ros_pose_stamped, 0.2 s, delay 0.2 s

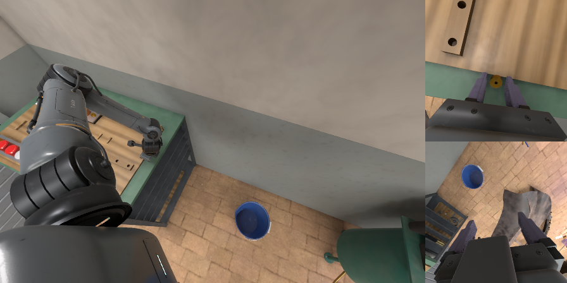R 363 -336 266, 0 0 -100, 0 -100 0, 94. L 111 555 18, -24 36 -90, 81 58 1, 40. Base. Head 55 61. Camera 197 54 831, 27 40 -87, 82 -57 0
right_pose: {position: {x: 0.3626, y: -0.3364, z: 0.2664}, orientation: {x: -1.000, y: 0.000, z: 0.000, w: 0.000}}
right_gripper: {position: 0.0940}
left_pose: {position: {x: 0.1114, y: 0.5549, z: 0.0183}, orientation: {x: -0.444, y: -0.867, z: -0.109, w: 0.196}}
left_gripper: {position: 0.0397}
base: {forward: 0.0000, left: 0.0000, turn_left: 0.000}
head: {pan: 0.968, tilt: 1.065}

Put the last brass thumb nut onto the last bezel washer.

right_pose: {position: {x: 0.3626, y: -0.3365, z: 0.2666}, orientation: {x: -1.000, y: 0.000, z: 0.000, w: 0.000}}
left_pose: {position: {x: 0.1115, y: 0.5550, z: 0.0154}, orientation: {x: -0.444, y: -0.867, z: -0.107, w: 0.196}}
left_gripper: {position: 0.0176}
base: {forward: -0.0001, left: 0.0002, turn_left: 0.000}
